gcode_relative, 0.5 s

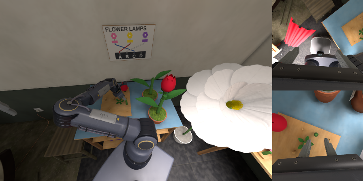R 394 -405 160, -14 -31 -94, -92 39 0, 39. L 432 110 537, 0 0 -100, 0 -100 0, 110. Base. Head -55 48. Camera 18 -64 804, 38 -55 -75, -82 -57 0

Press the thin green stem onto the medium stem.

T1 G91 G1 X3.4 Y0.6 Z-31.4 A-1.6 B0.7 C2.0 S38.9
